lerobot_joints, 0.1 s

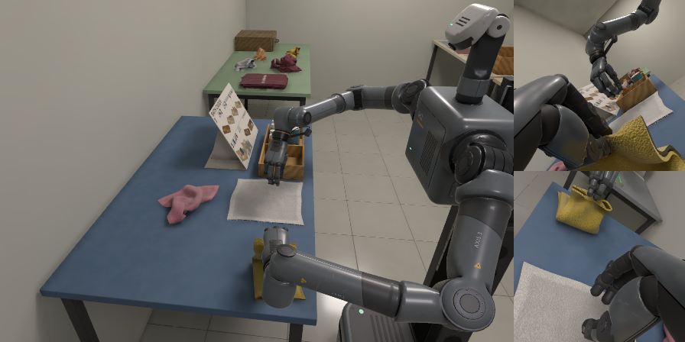R joints 41 64 -45 114 87 -58 -22, 539 -133 126, -1 0 -100, 33 94 0, 29, tips 17 24 123, 26 70 124, 6 70 125, -13 40 66. L joints 15 52 -14 92 131 -69 -82, 520 182 109, 10 -68 -73, -8 72 -68, 0, tips 14 -35 124, 24 -51 125, 6 -53 126, -14 -43 56. Torso joints 660. Base. Camera 500 901 789, 9 -85 -52, -99 -11 -1
{"right_j1.pos": 41.3, "right_j2.pos": 63.8, "right_j3.pos": -44.9, "right_j4.pos": 113.6, "right_j5.pos": 87.4, "right_j6.pos": -58.2, "right_j7.pos": -22.4, "right_grip.pos": 30, "right_thumb_x.pos": 16.8, "right_thumb_y.pos": 23.9, "right_thumb_z.pos": 123.4, "right_index_x.pos": 25.6, "right_index_y.pos": 69.7, "right_index_z.pos": 124.4, "right_middle_x.pos": 5.6, "right_middle_y.pos": 69.8, "right_middle_z.pos": 124.9, "right_ring_x.pos": -13.1, "right_ring_y.pos": 40.3, "right_ring_z.pos": 66.4, "left_j1.pos": 14.5, "left_j2.pos": 51.5, "left_j3.pos": -13.6, "left_j4.pos": 92.0, "left_j5.pos": 131.2, "left_j6.pos": -69.2, "left_j7.pos": -82.5, "left_grip.pos": 0, "left_thumb_x.pos": 14.3, "left_thumb_y.pos": -35.0, "left_thumb_z.pos": 123.6, "left_index_x.pos": 23.8, "left_index_y.pos": -51.0, "left_index_z.pos": 125.0, "left_middle_x.pos": 5.6, "left_middle_y.pos": -52.9, "left_middle_z.pos": 126.1, "left_ring_x.pos": -13.5, "left_ring_y.pos": -42.5, "left_ring_z.pos": 56.5, "t1.pos": 659.7, "forward.pos": 0.0, "left.pos": 0.0, "turn_left.pos": 0.0}

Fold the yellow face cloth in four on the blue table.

{"right_j1.pos": 41.3, "right_j2.pos": 63.8, "right_j3.pos": -45.0, "right_j4.pos": 113.5, "right_j5.pos": 87.4, "right_j6.pos": -58.2, "right_j7.pos": -22.4, "right_grip.pos": 31, "right_thumb_x.pos": 16.6, "right_thumb_y.pos": 23.8, "right_thumb_z.pos": 123.4, "right_index_x.pos": 25.6, "right_index_y.pos": 69.8, "right_index_z.pos": 124.5, "right_middle_x.pos": 5.6, "right_middle_y.pos": 69.7, "right_middle_z.pos": 124.9, "right_ring_x.pos": -13.2, "right_ring_y.pos": 40.6, "right_ring_z.pos": 66.4, "left_j1.pos": 14.0, "left_j2.pos": 47.9, "left_j3.pos": -11.1, "left_j4.pos": 84.2, "left_j5.pos": 134.7, "left_j6.pos": -75.9, "left_j7.pos": -88.5, "left_grip.pos": 0, "left_thumb_x.pos": 20.1, "left_thumb_y.pos": -65.2, "left_thumb_z.pos": 110.8, "left_index_x.pos": 22.9, "left_index_y.pos": -34.4, "left_index_z.pos": 118.5, "left_middle_x.pos": 5.6, "left_middle_y.pos": -37.5, "left_middle_z.pos": 117.2, "left_ring_x.pos": -13.4, "left_ring_y.pos": -42.6, "left_ring_z.pos": 56.4, "t1.pos": 659.7, "forward.pos": 0.0, "left.pos": 0.0, "turn_left.pos": 0.0}
